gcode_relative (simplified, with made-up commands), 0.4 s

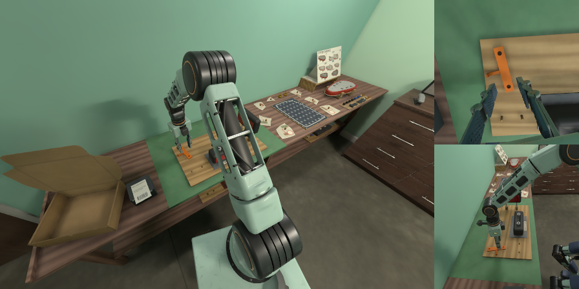R 570 142 83, 0 0 -100, 44 -90 0, 47. Base. Camera -4 114 698, 65 -18 -74, -27 -96 0

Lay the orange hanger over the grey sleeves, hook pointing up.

G91 G1 X-0.1 Y0.1 Z-27.9
